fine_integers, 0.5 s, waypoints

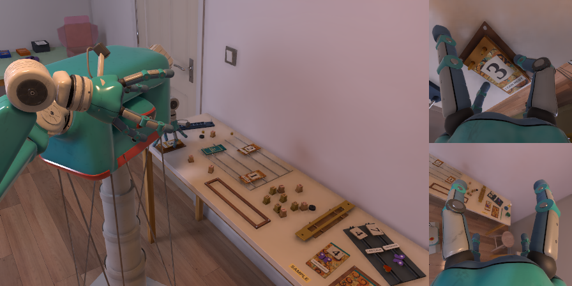R 376 -285 620, 54 77 -34, 77 -61 -15, 126, tips 0 -73 123, 72 0 123, 0 72 123, -72 0 123. L -73 490 28, 1 -1 -100, 88 -47 1, 63, tips 0 38 123, 90 0 114, 0 -38 123, -91 0 113. Base. Camera 728 -792 898, -35 79 -50, 90 43 5
37644,-28491,62038,-20006,-8402,-12882,12610,0,-7256,12322,7236,0,12328,0,7237,12328,-7238,0,12328,-7297,48984,2751,26812,16064,-35,6256,0,3795,12348,9049,0,11351,0,-3801,12310,-9122,0,11273,0,0,0

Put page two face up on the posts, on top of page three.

37730,-28486,62018,-20008,-8406,-12884,12610,0,-7253,12323,7235,0,12329,0,7235,12329,-7235,0,12329,-7245,49016,4112,26866,16203,-190,6537,0,4004,12347,9257,0,11137,0,-3942,12312,-9581,0,10849,26,-1,1
